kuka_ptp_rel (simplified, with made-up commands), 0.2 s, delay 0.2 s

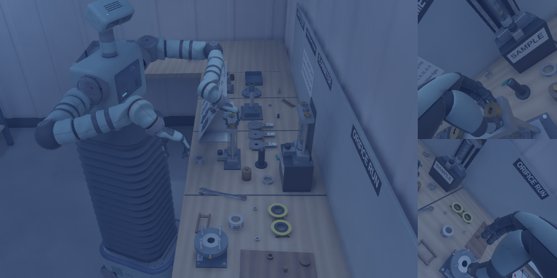R joints 49 89 -31 108 112 -78 36, 470 -349 382, 0 0 -100, 94 35 0, 40, tips 12 13 104, 20 65 105, 5 66 105. L joints 81 41 -82 103 91 -117 156, 496 114 226, 0 0 -100, -81 -59 0, 19, tips 13 -23 104, 20 -55 105, 5 -55 105. Torso joints 362. Base. Camera 1005 -1255 1148, -34 75 -56, 92 39 -4

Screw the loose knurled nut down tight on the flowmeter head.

R: PTP_REL {A1 -0.13, A2 0.05, A3 0.07, A4 -0.20, A5 0.12, A6 0.10, A7 -0.31}
R: GRIP(40.4)
L: PTP_REL {A1 -4.25, A2 5.74, A3 3.62, A4 2.88, A5 -8.89, A6 19.09, A7 -30.49}
L: GRIP(3.9)
L: SET_thumb({thumb_x 0.0, thumb_y -1.2, thumb_z -1.2})
L: SET_index({index_x -0.3, index_y 1.0, index_z -0.5})
L: SET_middle({middle_x -0.4, middle_y 0.6, middle_z -1.1})
